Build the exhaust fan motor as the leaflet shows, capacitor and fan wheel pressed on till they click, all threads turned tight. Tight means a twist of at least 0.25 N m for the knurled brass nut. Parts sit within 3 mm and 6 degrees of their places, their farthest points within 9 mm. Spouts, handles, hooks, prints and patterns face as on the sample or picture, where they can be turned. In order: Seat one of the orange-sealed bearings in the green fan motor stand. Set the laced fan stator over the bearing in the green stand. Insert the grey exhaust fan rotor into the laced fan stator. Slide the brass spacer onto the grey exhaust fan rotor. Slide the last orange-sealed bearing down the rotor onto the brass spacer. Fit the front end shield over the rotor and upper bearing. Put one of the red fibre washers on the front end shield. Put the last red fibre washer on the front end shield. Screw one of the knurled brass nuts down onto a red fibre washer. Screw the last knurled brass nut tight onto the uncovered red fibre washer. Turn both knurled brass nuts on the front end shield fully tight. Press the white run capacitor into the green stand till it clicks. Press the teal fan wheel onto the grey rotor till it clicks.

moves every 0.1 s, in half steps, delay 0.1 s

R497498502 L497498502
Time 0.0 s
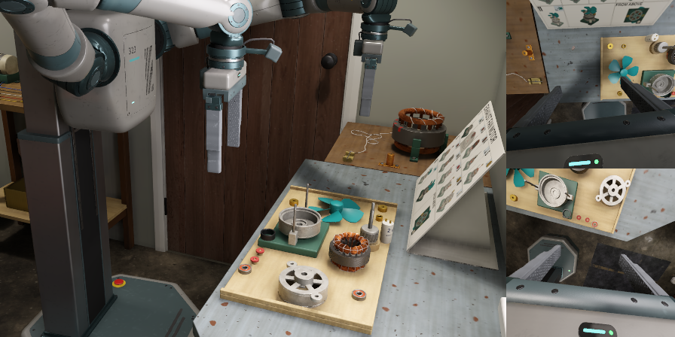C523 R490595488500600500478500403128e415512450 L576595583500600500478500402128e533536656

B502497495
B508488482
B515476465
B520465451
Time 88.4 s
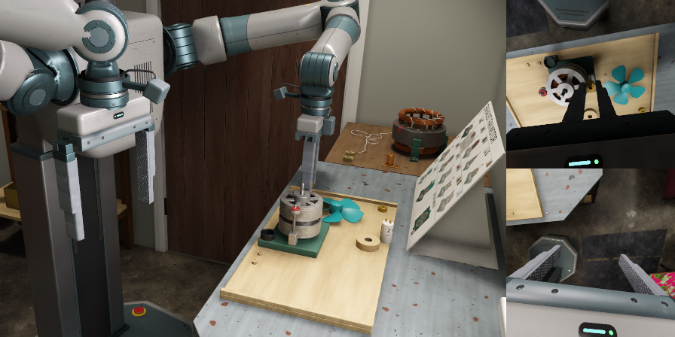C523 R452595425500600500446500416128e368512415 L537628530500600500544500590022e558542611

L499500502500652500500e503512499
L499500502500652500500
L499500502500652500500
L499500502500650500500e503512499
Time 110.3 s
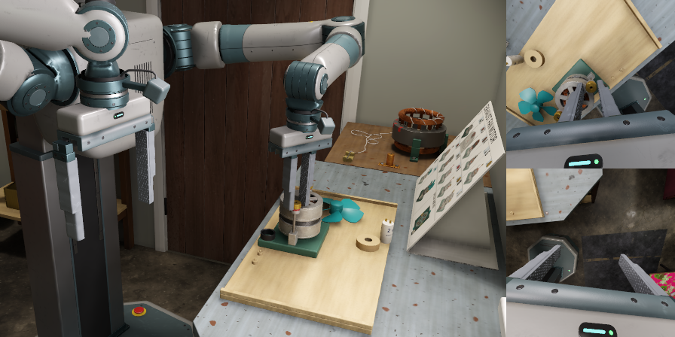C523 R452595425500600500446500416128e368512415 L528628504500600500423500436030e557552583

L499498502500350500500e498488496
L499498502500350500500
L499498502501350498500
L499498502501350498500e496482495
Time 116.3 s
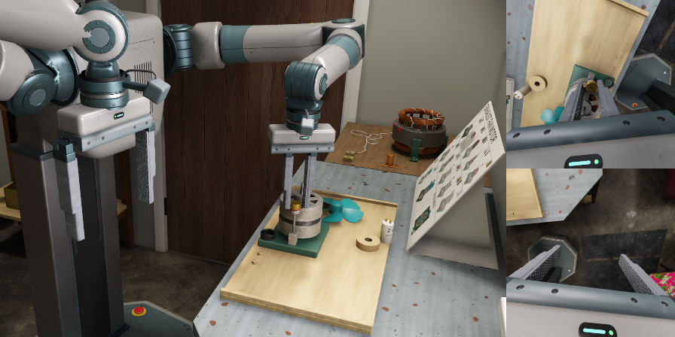C523 R452595425500600500446500416128e368512415 L528628504500600500403500476030e557553583

L499500502500350500500
L499500502500350500500
L499498502500350500500e498488496
L498498503500350500500
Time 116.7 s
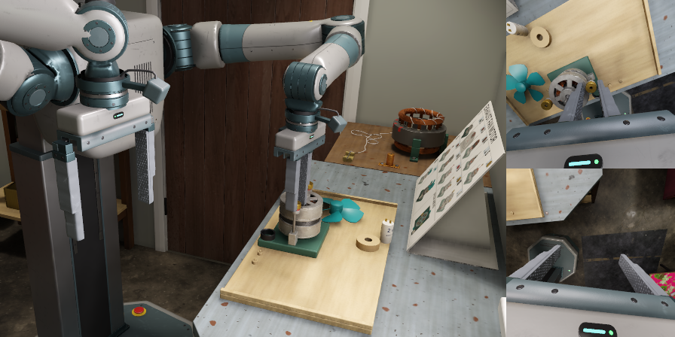C523 R452595425500600500446500416128e368512415 L528628504500600500452501412030e557551583

L498498503498350499500
L498498503498350499500e498488499
L499498502500350500500
L499498502500350500500e497482498
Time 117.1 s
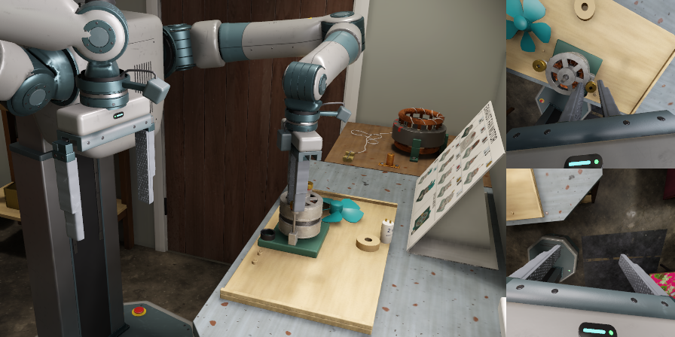C523 R452595425500600500446500416128e368512415 L527628504501600500532500405030e557549583

L499498502500350500500
L499498502498350499500
L500498504500348500500
L500498504498348499500e497484498
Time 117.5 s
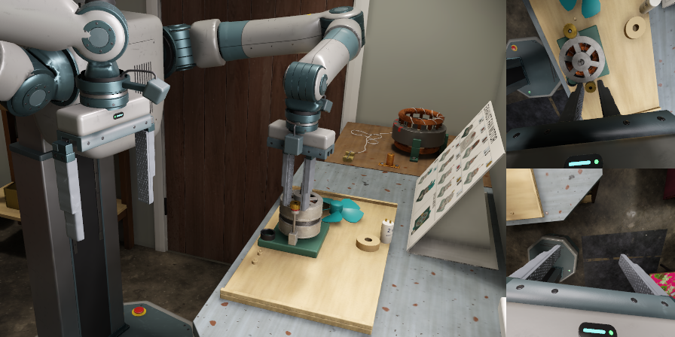C523 R452595425500600500446500416128e368512415 L527628504500600501592500460030e556546582

L501498503500350500500
L499498502500350500500
L499498502500350500500e495480497
L499498502500350500500
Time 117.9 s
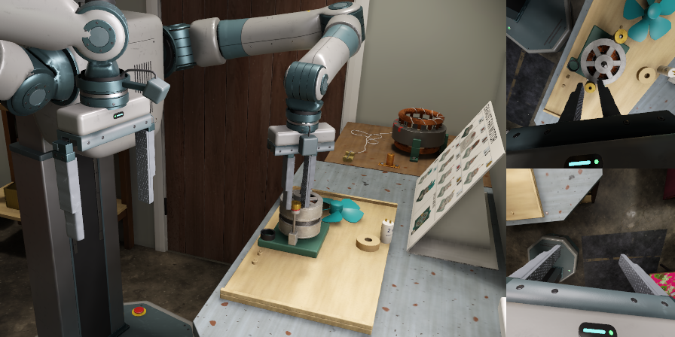C523 R452595425500600500446500416128e368512415 L528628504500600501591500541030e555544582

L500498504500350500500
L501498503498350499500
L498500503500350500500e493478496
L499498502501348498500
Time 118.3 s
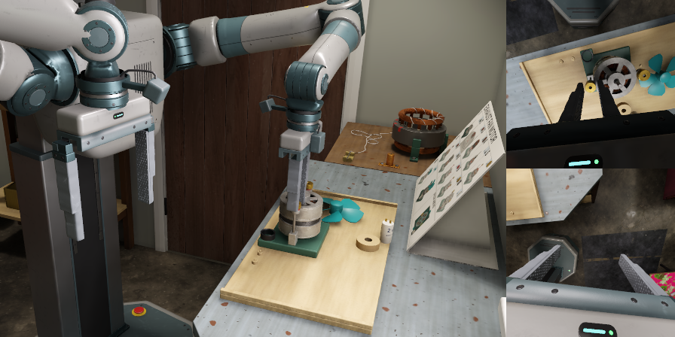C523 R452595425500600500446500416128e368512415 L528628504499600500532500595030e555541582

L499498502500348500500
L501498503500348500500
L501498503500364500500
L500498504500442500500
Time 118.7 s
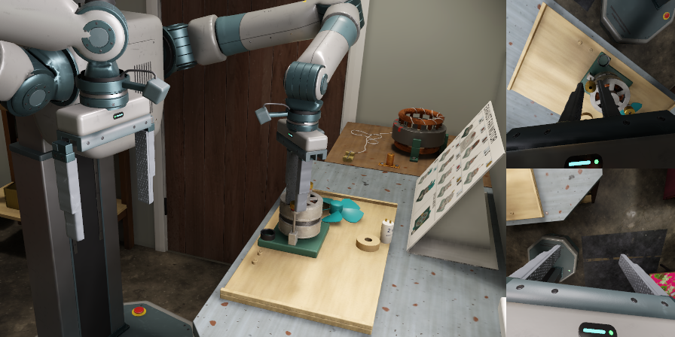C523 R451595425500600500446500416128e368512415 L528628504500600500451500587030e553536582

L498498503500532500470e500506496
L498498503500600500500
L499498502500634500500
L498498503500646500500
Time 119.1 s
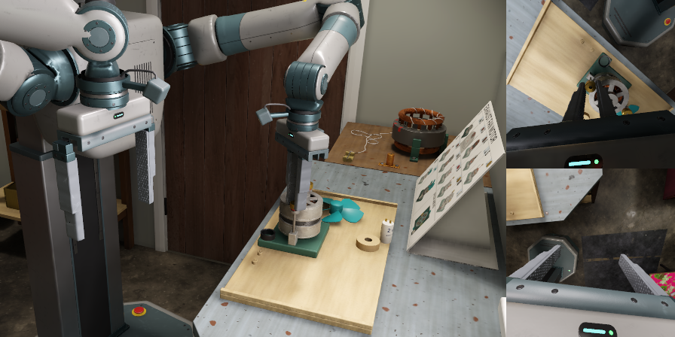C523 R452595425500600500446500416128e368512415 L528628504500600500462500593022e553536582

L498498503500650500500e507526500
L498498503500650500500
L498498503500650500500
L498498503500650500500
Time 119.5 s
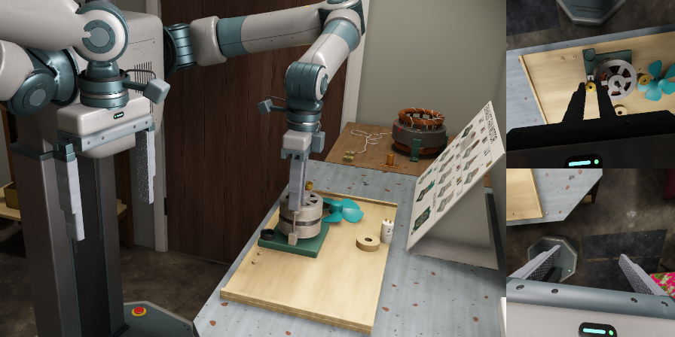C523 R452595425500600500446500416128e368512415 L528628504500600500542500591022e555540582

L500498504500650500500e504520500
L500498504500650500500
L500498504500650500500
L500500504500652500500
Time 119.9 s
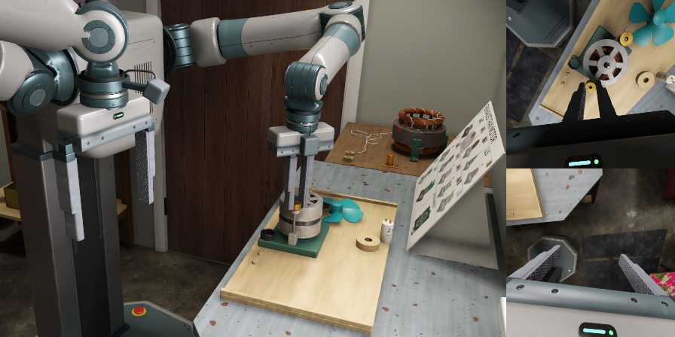C523 R451595425500600500446500416128e368512415 L527628504500600500595500530022e555543582

L500500504500652500500e503516499
L500498504500652500500
L501498506500650500500
L501498506500650500500
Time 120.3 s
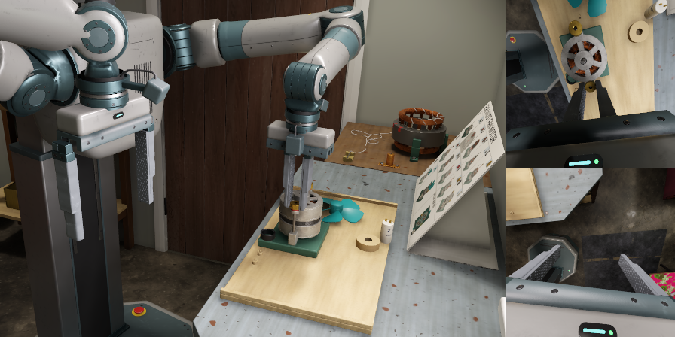C523 R451595425500600500446500416128e368512415 L527628504500600500586500449022e556546583

L501498506500650500500
L501500506500650500500e503516499
L502500504500650500500
L502500504500652500500
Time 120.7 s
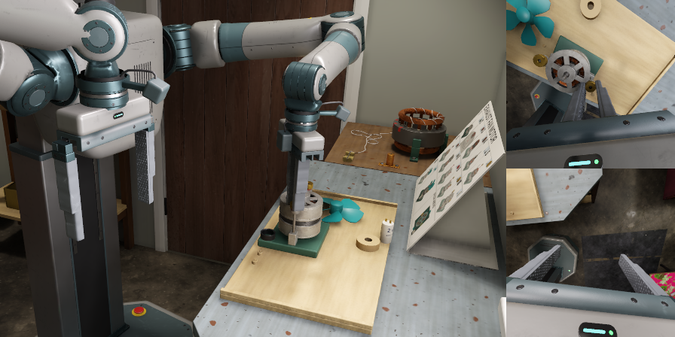C523 R452595425500600500446500416128e368512415 L527628504500600500521500402022e557549583

L502498504500652500500
L502498504500650500500e501514498
L502500504500650500500
L501500503500650500500
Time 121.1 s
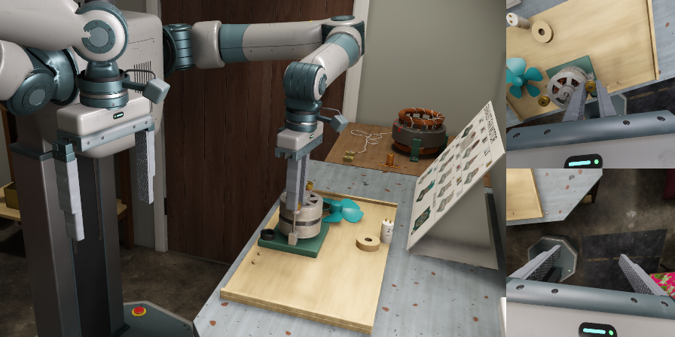C523 R452595425500600500446500416128e369511415 L527628504500600500442500419022e557552583

L501500503500650500500e501510498
L502500501500650500500
L501498503500644500500
L501498503500606500500
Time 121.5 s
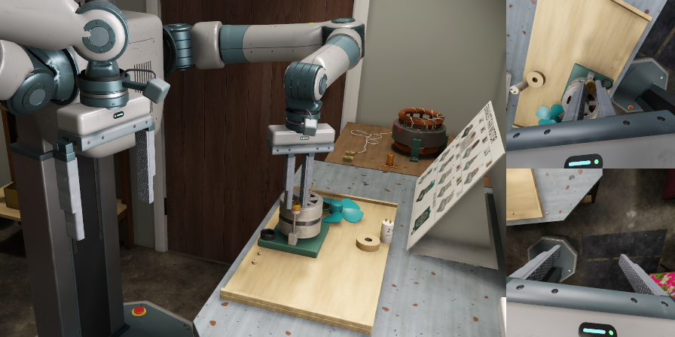C523 R452595425500600500446500416128e369511415 L527628504500600500401500488022e557553583

hold
hold
hold
hold
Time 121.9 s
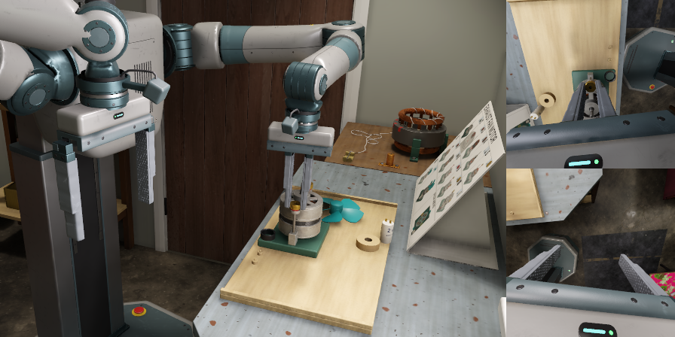C523 R452595425500600500446500416128e369511415 L527628504500600500403500523022e557554583

hold
L499498502500454500510
L499498502500408500508e498490496
L499498502500372500500
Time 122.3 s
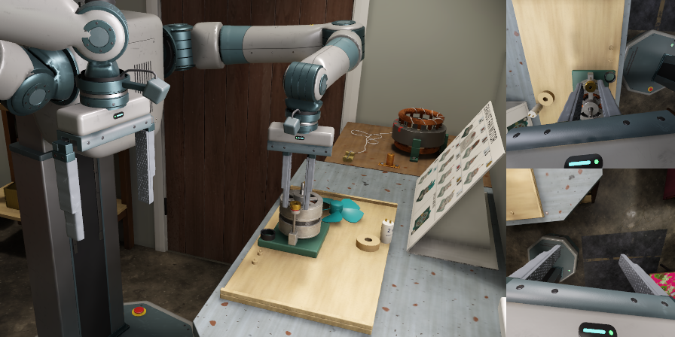C523 R452595425500600500446500416128e368511415 L528628504500600500401500513032e557554583

L499498502500358500500
L499498502500352500500
L500500504500350500500
L500500504500350500500e498488496
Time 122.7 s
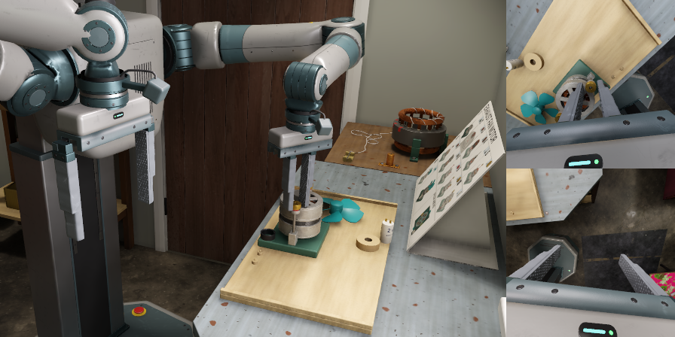C523 R452595425500600500446500416128e368512415 L528628504500600500420500440030e557552583

L498498503500350500500
L499498502500350500500
L499498502498350499500
L499498502500350500500e498488499
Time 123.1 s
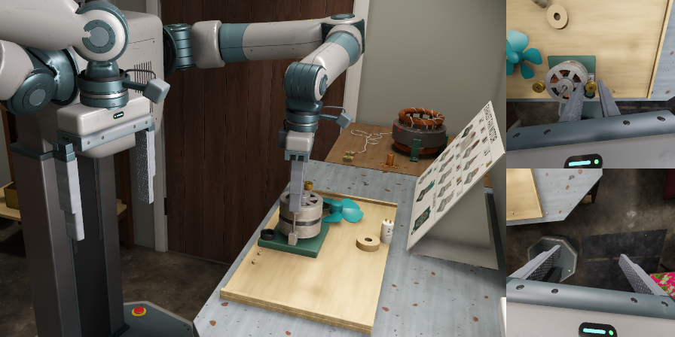C523 R452595425500600500446500416128e368511415 L527628504500600500491500400030e557550583

L500498504500350500500
L501498503500348500500
L499498502500348500500e496484495
L499498502500350500500
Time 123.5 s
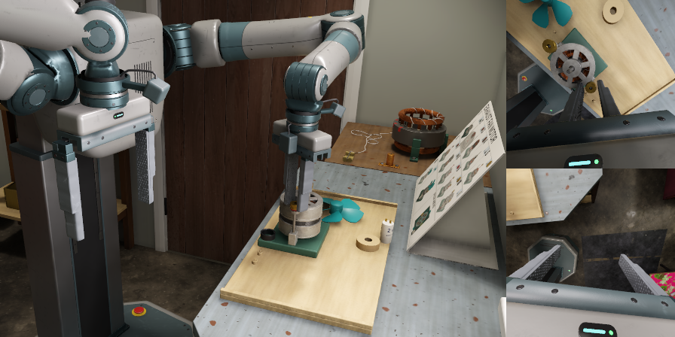C523 R452595425500600500446500416128e368511415 L528628504500600500567500426030e556548583

L498498503500350500500
L498498503500350500500
L499498502498350499500e495482497
L501498503501350498500
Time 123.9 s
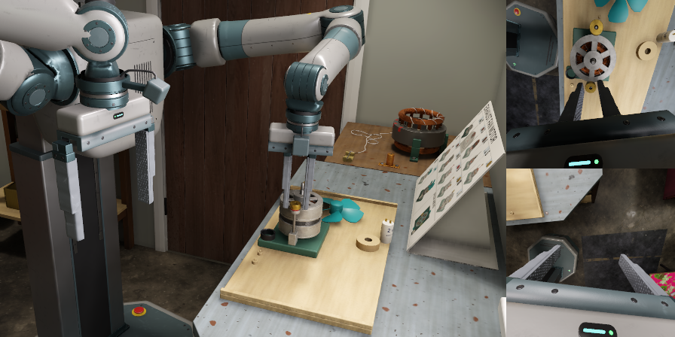C523 R452595425500600500446500416128e368512415 L527628504499600500600501500030e556546583

L501498503501348498500
L499498502500348500500
L499498502500348500500e495480497
L500498504500350500500
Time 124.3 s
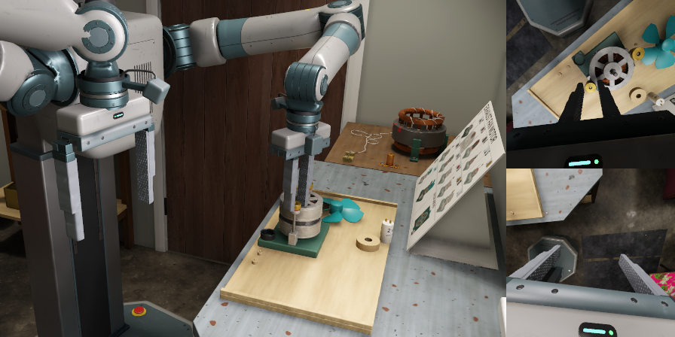C523 R452595425500600500446500416128e368512415 L527628504500600500567500574030e555543582

L499498502500350500500
L500500504500350500500
L499498502500350500500e493476493
L499498502501350498500
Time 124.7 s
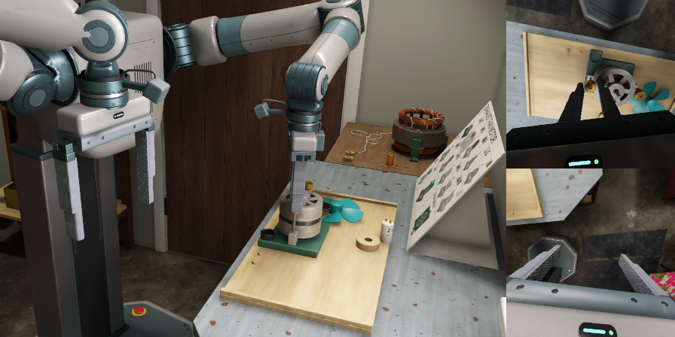C523 R452595425500600500446500416128e368512415 L528628504499600500491500600030e554539582

L499498502501364498500
L499498502500442500500
L500498504500530500470
L500498504500600500500
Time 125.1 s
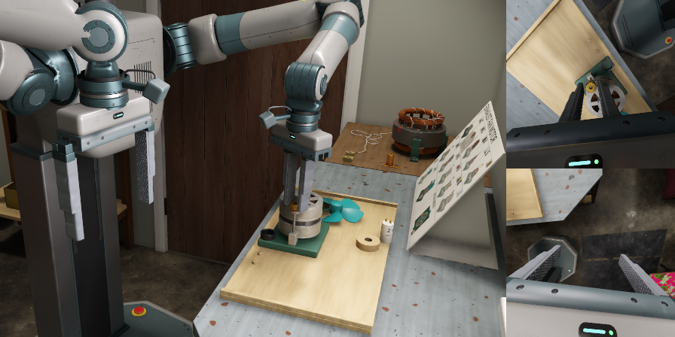C523 R451595425500600500446500416128e368511415 L527628504500600500437500578030e553535581

L500500504500632500500e506522501
L501500503500644500500
L501500503500648500500
L501500503500650500500
